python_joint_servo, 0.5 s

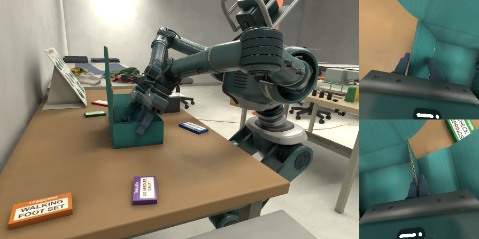R joints 114 24 -126 106 -114 55 -89, 542 -95 26, 57 2 -82, 3 -100 0, 2. L joints 108 35 -110 111 -111 70 -97, 517 122 59, 51 2 -86, 2 -100 0, 48. Torso joints 237. Base. Camera 619 818 319, -31 -90 -31, -95 31 4
right.servo_j([1.985, 0.424, -2.195, 1.849, -1.992, 0.954, -1.550])
right.gripper.move(0.002)
left.servo_j([1.883, 0.609, -1.926, 1.935, -1.936, 1.215, -1.693])
left.gripper.move(0.048)
torso.move(0.237)
base.move(0.000, 0.000, 0.000)

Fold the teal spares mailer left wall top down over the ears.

right.servo_j([1.963, 0.418, -2.211, 1.851, -2.052, 0.948, -1.505])
right.gripper.move(0.000)
left.servo_j([1.861, 0.644, -1.946, 1.938, -1.961, 1.191, -1.715])
left.gripper.move(0.008)
